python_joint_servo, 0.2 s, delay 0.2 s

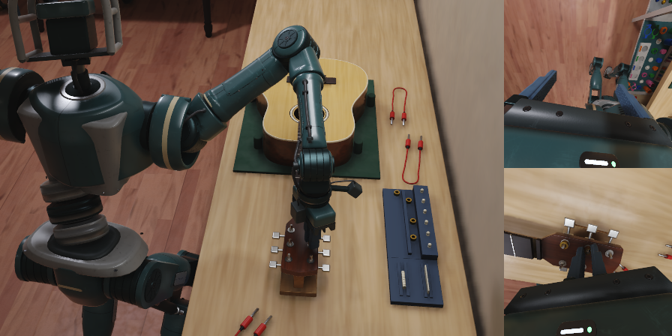R joints 140 43 58 114 -119 -71 -110, -87 -556 113, 0 0 -100, -80 -60 0, 13. L joints -3 133 40 104 -38 105 -142, 308 281 344, 0 0 -100, 0 -100 0, 110. Torso joints 263. Base. Camera -1027 -720 1119, 73 23 -65, 28 -96 -2
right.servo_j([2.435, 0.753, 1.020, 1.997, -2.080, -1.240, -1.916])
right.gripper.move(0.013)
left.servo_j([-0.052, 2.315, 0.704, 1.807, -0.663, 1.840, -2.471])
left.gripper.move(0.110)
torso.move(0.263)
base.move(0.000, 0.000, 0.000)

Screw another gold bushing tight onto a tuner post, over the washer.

right.servo_j([2.296, 0.810, 1.039, 1.996, -1.996, -1.346, -1.128])
right.gripper.move(0.000)
left.servo_j([-0.052, 2.317, 0.705, 1.804, -0.662, 1.841, -2.472])
